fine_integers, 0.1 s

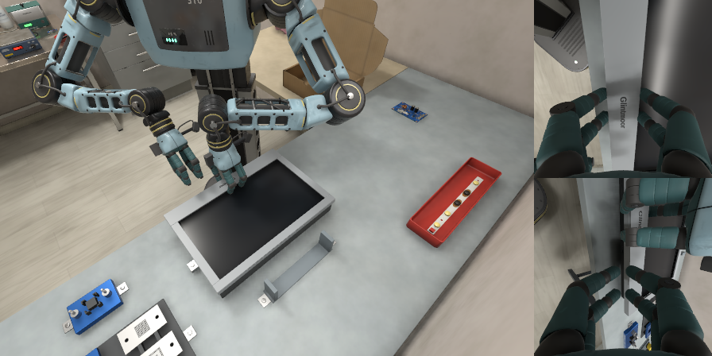R 363 19 78, 43 48 -76, 51 57 65, 6, tips 18 -11 131, 19 11 131, -19 11 131, -19 -11 131. L 344 116 50, 5 5 -100, 67 74 7, 37, tips 19 27 131, 19 -26 131, -19 -26 131, -19 27 131. Base. Camera 814 309 645, -63 -12 -76, -14 99 -3
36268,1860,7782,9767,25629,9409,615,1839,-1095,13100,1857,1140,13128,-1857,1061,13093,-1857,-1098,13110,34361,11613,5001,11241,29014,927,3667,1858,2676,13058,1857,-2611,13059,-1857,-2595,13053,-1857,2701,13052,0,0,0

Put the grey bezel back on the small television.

36261,1854,7785,9764,25630,9397,627,1839,-1096,13149,1857,1156,13095,-1857,1094,13105,-1857,-1097,13142,34355,11631,4655,11232,29001,985,2166,1858,1876,12858,1857,-1311,12759,-1857,-1295,12753,-1857,1401,12752,-2,3,0
